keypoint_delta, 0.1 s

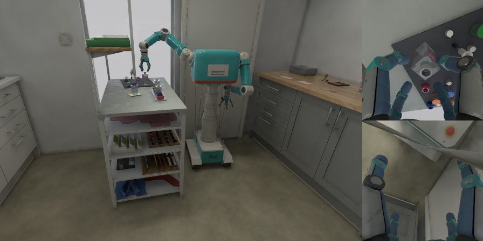R 521 776 2093, 0 100 -1, 8 1 100, 126, tips 0 -73 123, 72 0 123, 0 72 123, -72 0 123. L -327 353 1882, 0 100 0, -70 0 -72, 57, tips 0 35 123, 35 0 123, 0 -35 123, -35 0 123. Base. Camera 1356, 1 42 91, 100 -2 0

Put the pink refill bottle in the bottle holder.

R500500500 L493501513493500499505500499i500500500m500500500r501500500 B500500500
